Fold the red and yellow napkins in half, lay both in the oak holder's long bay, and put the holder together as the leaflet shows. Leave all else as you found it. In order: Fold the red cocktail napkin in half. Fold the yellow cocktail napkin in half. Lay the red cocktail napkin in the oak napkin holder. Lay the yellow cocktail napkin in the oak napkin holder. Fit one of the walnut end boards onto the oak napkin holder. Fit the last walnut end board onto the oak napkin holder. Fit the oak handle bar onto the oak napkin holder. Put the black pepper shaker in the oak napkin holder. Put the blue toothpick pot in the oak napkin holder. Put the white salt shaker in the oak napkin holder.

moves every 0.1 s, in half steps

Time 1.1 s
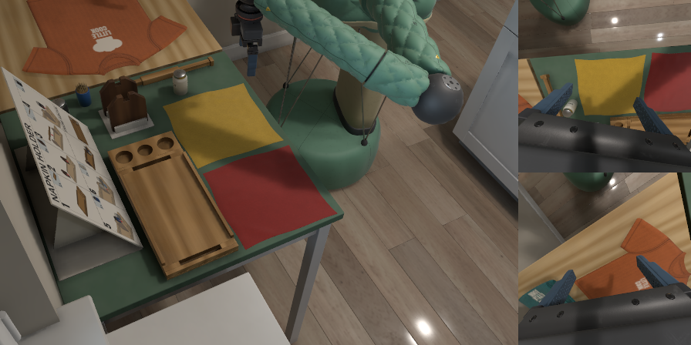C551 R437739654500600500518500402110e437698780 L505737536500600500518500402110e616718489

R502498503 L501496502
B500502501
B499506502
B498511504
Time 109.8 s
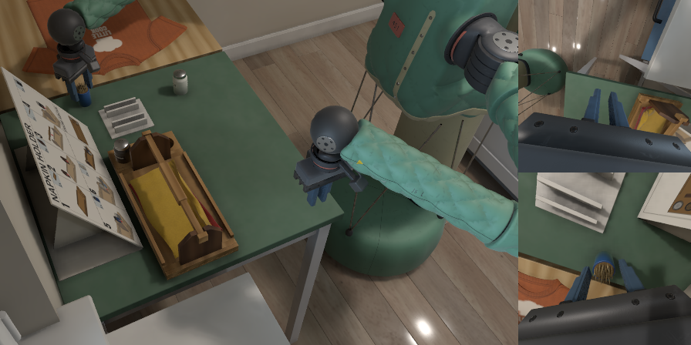C551 R393774536500600500455500411050e468717639 L544740427499600500412499453016e660712385

R502496503500500500496
hold
R501498502500500500496
R501498502
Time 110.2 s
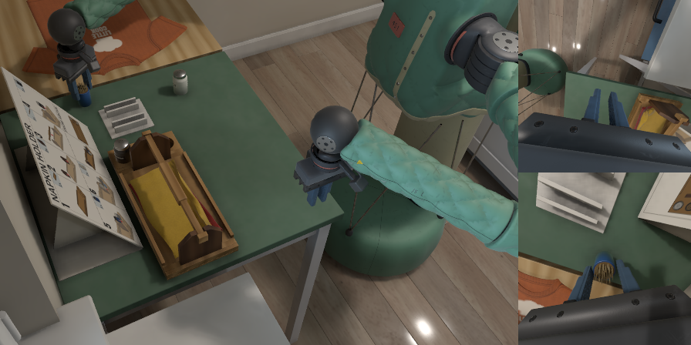C551 R393774536500600500455500411042e468716639 L544740427499600500412499453016e660712385

R501498502500500500496e499500481
hold
R501496502498500501496
hold
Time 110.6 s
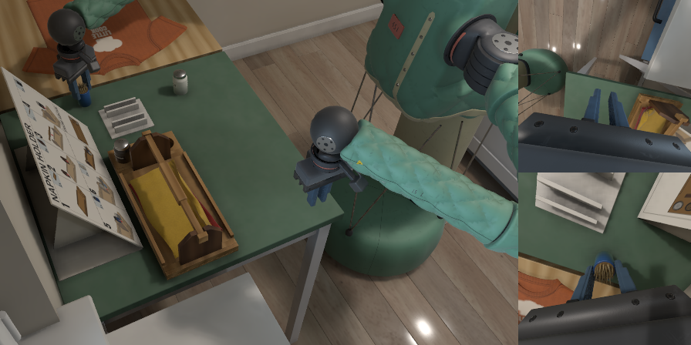C551 R393774536500600500455500411036e468715639 L544740427499600500412499453016e660713385

R502498503499500498496
hold
R501498502500500500496
hold
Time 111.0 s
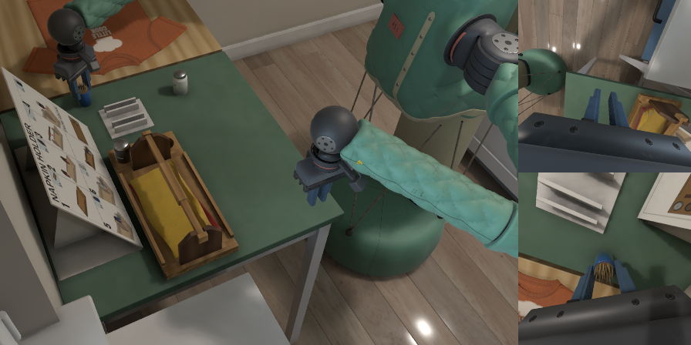C551 R394774536500600500455500411036e468716639 L544740427499600500412499453016e660713385

hold
R502476503
R504452502
R508422494
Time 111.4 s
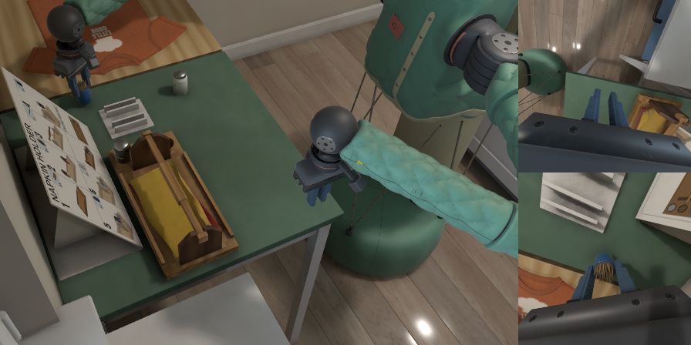C551 R394770536500600500455500411036e468714640 L544740427499600500412499453016e660713385

R520408484e498466472
R538406467e499462467 Le486498500
R555420453e499466460
R566442441e499484452
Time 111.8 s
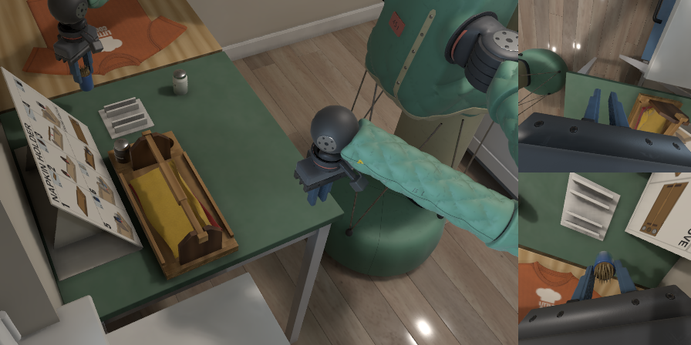C551 R401753529500600500455500411036e468706637 L544740427499600500412499453016e660712385

R569448434e498482448
R573456433
R578466433
R578470430
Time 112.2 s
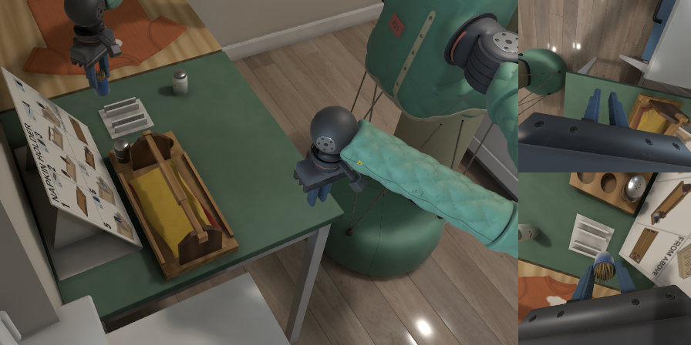C551 R415744515500600500455500411036e469702630 L544740427499600500412499453016e660712385

R580476429e502492438
R578488430e503498440
R580500429e503502437
R574524435
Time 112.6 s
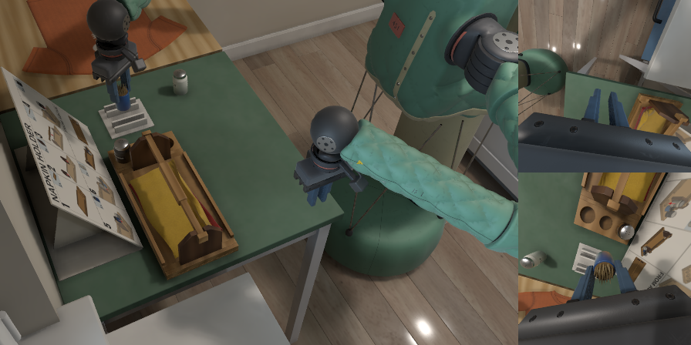C551 R429742502500600500455500411036e469700621 L544740427499600500412499453016e660712385

R568546439
R545572460
R529584475
R513576491e500544478
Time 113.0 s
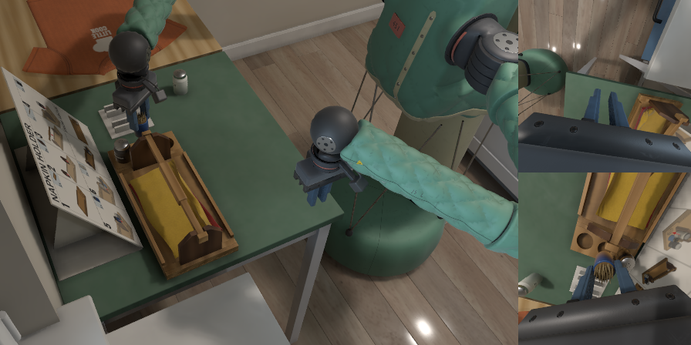C551 R441756490500600500455500411036e469707614 L544740427499600500412499453016e660712385

R506550498e500530483
R504522502e501518487
R502506503e502508489
Re502508484
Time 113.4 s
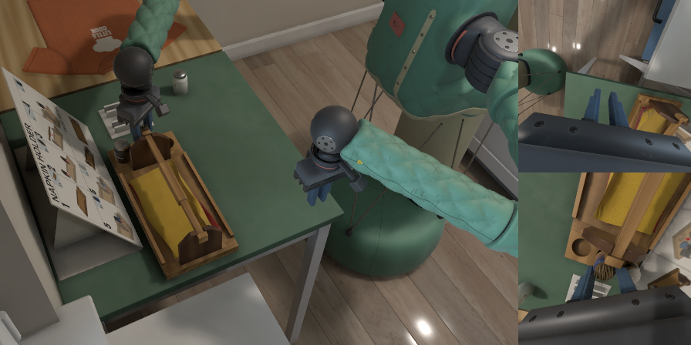C551 R442763489500600500455500411036e469710614 L544740427499600500412499453016e660712385

hold
hold
hold
hold
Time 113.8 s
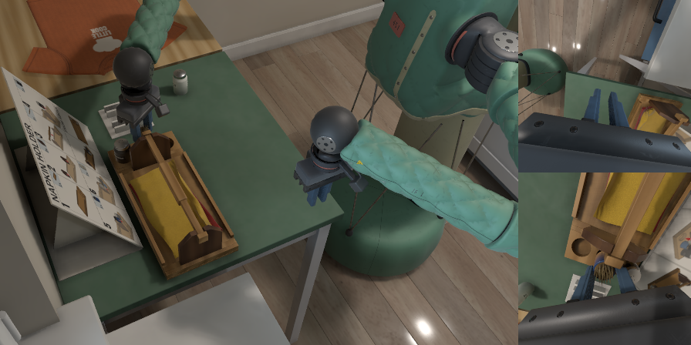C551 R442763489500600500455500411036e469710614 L544740427499600500412499453016e660712385

hold
R501514504
R497532507
R497536507
R498522504
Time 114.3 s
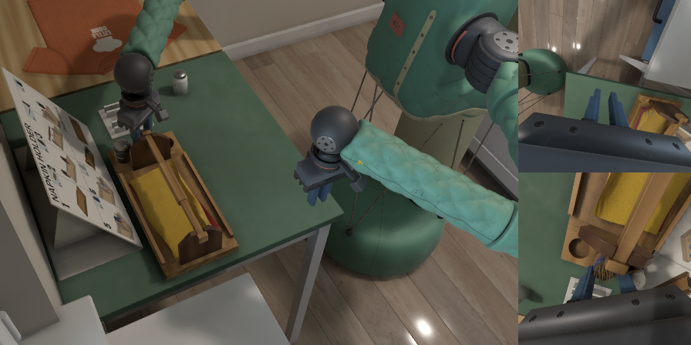C551 R441768490500600500455500411036e469713614 L544740427499600500412499453016e660712385

R502516503
R504514502
R501512502
R501508502
